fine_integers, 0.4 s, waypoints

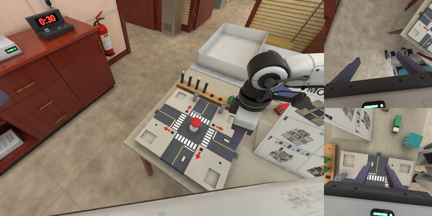R 307 -289 917, -13 -15 -98, -75 66 0, 50. L 340 334 1163, 0 0 -100, 0 -100 0, 128. Base. Camera 144 -9 1344, 60 -8 -80, -13 -99 0
30673,-28899,91741,12239,-26907,1262,5039,34046,33395,116323,31396,26,-1,12800,0,0,0

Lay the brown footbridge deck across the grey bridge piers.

25558,-37316,89741,12197,-26868,1277,5039,33965,33343,116376,31416,26,7,12800,-55,3,-1
